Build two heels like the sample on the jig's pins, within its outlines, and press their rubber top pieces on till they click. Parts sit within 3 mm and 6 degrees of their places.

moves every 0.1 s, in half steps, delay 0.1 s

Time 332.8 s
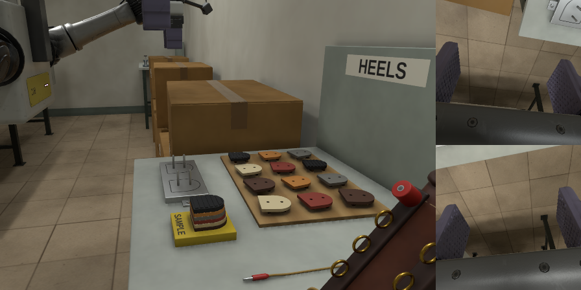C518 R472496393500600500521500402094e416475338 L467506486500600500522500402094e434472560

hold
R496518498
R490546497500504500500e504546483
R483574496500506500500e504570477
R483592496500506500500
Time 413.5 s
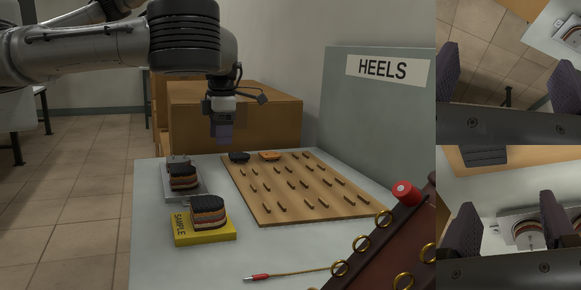C518 R502561451500600500520500402061e486500371 L462506498500600500551500414094e408472558

R604520540
R596524537
R581524532
R553516519
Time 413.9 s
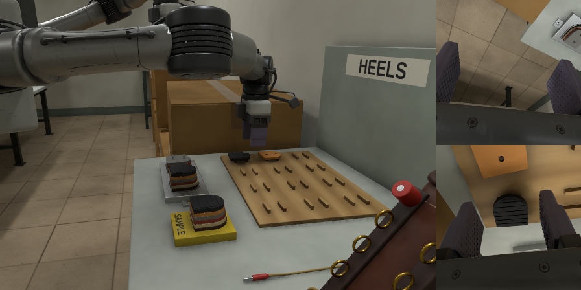C518 R523565459499600500520500402061e490502384 L462506498500600500551500414094e408473558

R523508507
hold
hold
hold
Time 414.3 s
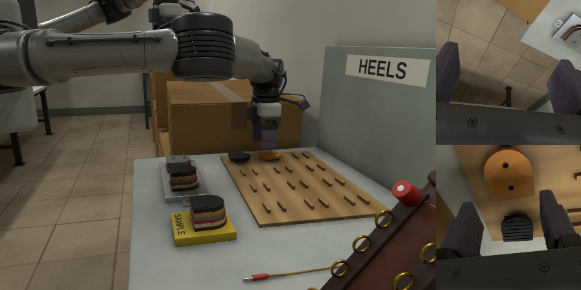C518 R528566460500600500520500402061e491504389 L462506498500600500551500414094e408472558

hold
R511522498500494500500
R519540496500490500500
R517542497
R510528500
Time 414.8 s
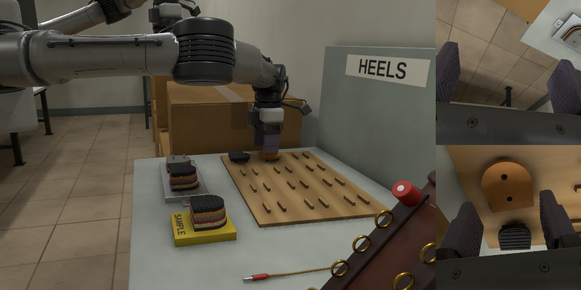C518 R530570460500600500524500403061e491507390 L462506498500600500551500414094e408473558

R504516501
hold
hold
hold
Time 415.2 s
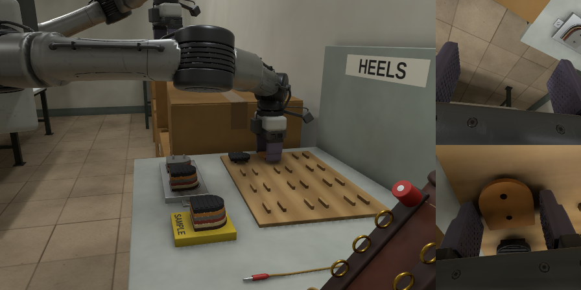C518 R531574460500600500525500403061e492509391 L462506498500600500551500414094e408473558

R500500500500500500460
R500500500500500500460
R500500500500500500460
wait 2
R500500500500500500460
R500500500500500500490
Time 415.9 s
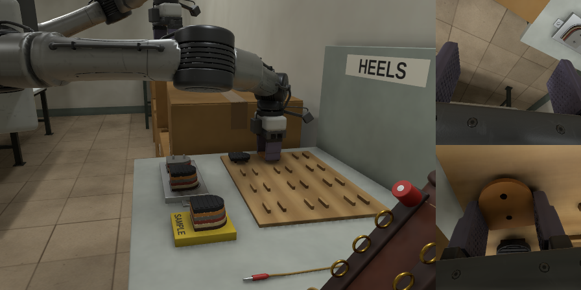C518 R531574460500600500525500403049e492509391 L462506498500600500551500414094e408473558

R500500500500500500490
R493488496500500500490e498486491
R477466491e496476479
R456450485e492468461
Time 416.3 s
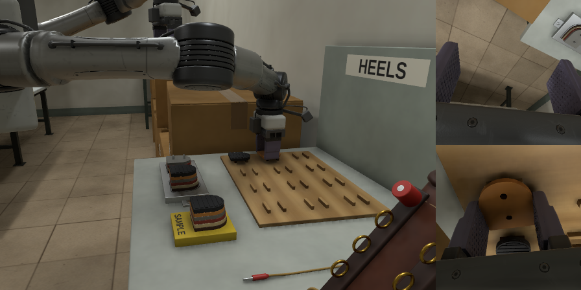C518 R530573460500600500525500403048e491508391 L462505498500600500551500414094e408472558

R434452476
R416460470
R409470468500502502500
R407480468
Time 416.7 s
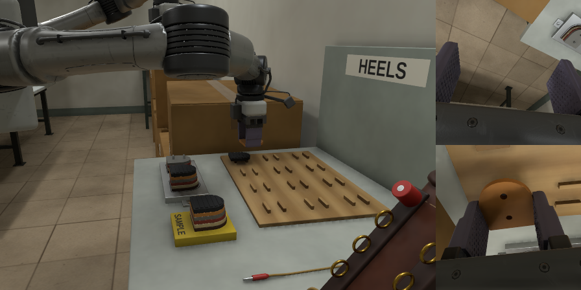C518 R516563454501600500525500403048e489502380 L462506498500600500551500414094e408472558

R407486466500502502500e480486449
R405492466
R405496466500502500500
R405504467
